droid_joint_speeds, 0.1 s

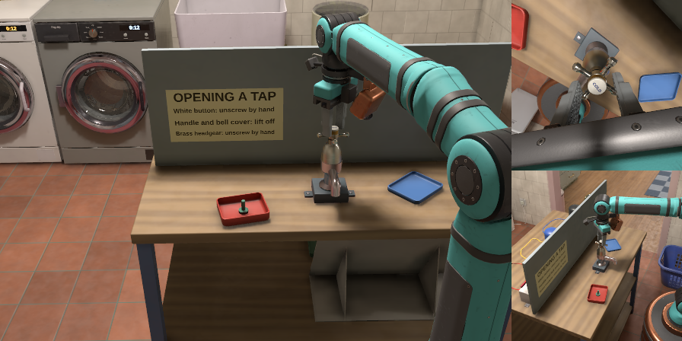R joints 8 -6 97 0 88 148, 595 -75 1040, 0 0 -100, 41 -91 0, 42. Camera -412 582 1646, 78 -35 -52, -42 -91 -2

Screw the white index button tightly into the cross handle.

[0.01, 0.01, -0.11, 0.00, 0.10, -0.01, 0.46]
